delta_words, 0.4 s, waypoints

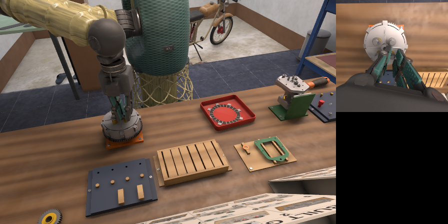R -151 418 498, 0 100 1, 100 0 -8, 15. Base. Camera 529, -3 65 76, 100 4 0

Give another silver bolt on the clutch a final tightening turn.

R up 1 close 15 B500500500
